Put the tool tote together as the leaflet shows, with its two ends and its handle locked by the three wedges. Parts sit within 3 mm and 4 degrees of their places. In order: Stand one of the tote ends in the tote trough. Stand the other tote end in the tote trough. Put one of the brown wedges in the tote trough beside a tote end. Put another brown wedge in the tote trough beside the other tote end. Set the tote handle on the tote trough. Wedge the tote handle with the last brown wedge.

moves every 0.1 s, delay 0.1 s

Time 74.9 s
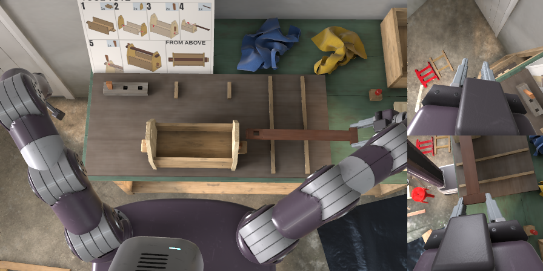C573 R602803339435576501500500600047e595717308 L365802368452586518561518577034e409695325

R497499498 L501501509503489500500
L501500504
hold
hold
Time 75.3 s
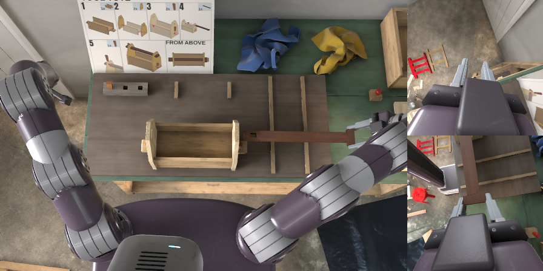C573 R601804339435576500500500600047e595717308 L365802372450585514550516585034e410696328

hold
hold
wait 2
L498500499
R499498500 L497500499
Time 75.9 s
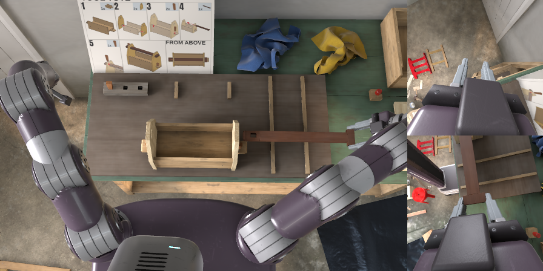C573 R601804339435576500500500600047e595717308 L365802372450585514551516585034e410696328

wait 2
R499499499
hold
R498499499
R496499499
